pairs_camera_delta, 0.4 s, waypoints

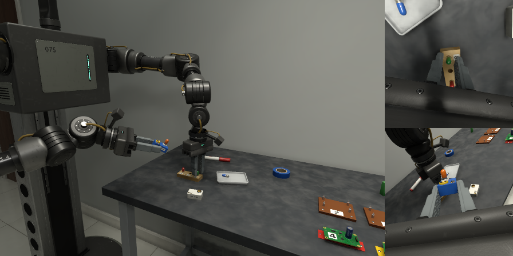R -112 57 697, 92 21 34, 25 35 -90, 29. L 19 157 827, -1 97 24, -74 15 -65, 21. Camera 1206, 1 -97 -24

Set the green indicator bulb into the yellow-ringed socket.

R: position x=+0 y=+0 z=+0 rotation rx=+0.1 ry=-0.1 rz=+0.0 grip=-29 | L: position x=+0 y=+1 z=+0 rotation rx=-0.2 ry=+0.1 rz=+0.0 grip=-8
